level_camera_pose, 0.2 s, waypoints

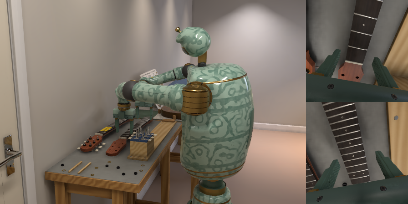R -51 548 2000, 1 100 0, 96 -1 -28, 76. L -148 536 1679, 0 100 0, 96 0 -27, 68. Base. Camera 606, 0 22 98, 100 -1 0
R487637750501600500596499472076 L463634670500600500596500473068 B500500500

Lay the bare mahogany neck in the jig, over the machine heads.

R487641751501600500596499472076 L463637670
